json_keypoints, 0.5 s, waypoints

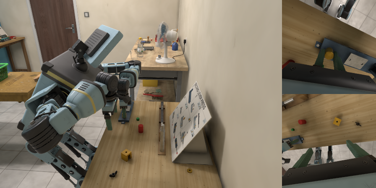R 364 -267 212, 0 19 -98, 0 -98 -19, 110. L 358 56 40, 0 1 -100, -16 99 0, 27. Base. Camera 581 -1077 732, -9 90 -43, 100 9 -1
{"right": {"points": [364.1, -289.9, 329.8, 364.1, -203.1, 224.5, 364.0, -330.7, 199.6]}, "left": {"points": [357.1, 55.6, 159.7, 353.8, 79.4, 39.8, 361.5, 33.0, 39.6]}, "base": [0.0, 0.0, 0.000]}

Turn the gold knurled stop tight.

{"right": {"points": [364.3, -290.1, 329.7, 364.4, -203.3, 224.4, 364.2, -330.9, 199.5]}, "left": {"points": [356.9, 54.4, 159.6, 373.6, 65.5, 39.8, 341.7, 45.9, 39.4]}, "base": [-0.1, 0.0, 0.000]}
